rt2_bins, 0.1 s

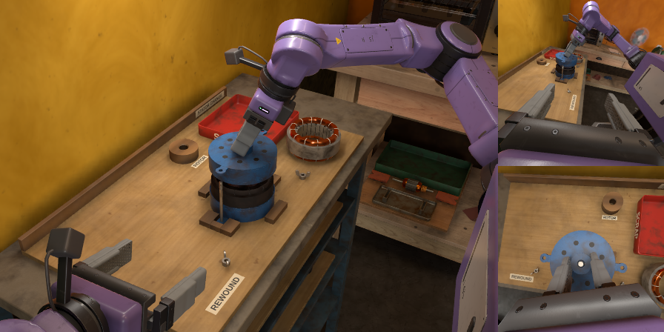R 534 -228 155, 42 5 -90, 13 -99 0, 36. L 490 158 221, -11 -95 -28, -99 11 3, 94. Camera 243 531 682, 28 -76 -58, -93 -36 2

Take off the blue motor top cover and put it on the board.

0 131 131 142 128 127 129 255 128 128 128 128 128 128 0
